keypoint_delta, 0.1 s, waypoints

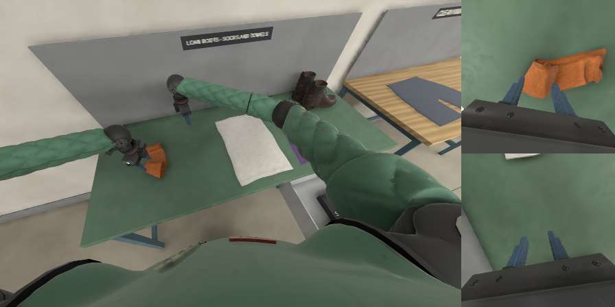R -240 595 656, 0 100 0, 42 0 -91, 40. L -406 636 394, 4 100 6, 6 -6 100, 54. Base. Head -8 54. Camera 916, 0 81 58, 100 -1 0

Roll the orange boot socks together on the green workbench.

R500500500499499499500499499 L496512448516472551499507560 B500500500 E495500
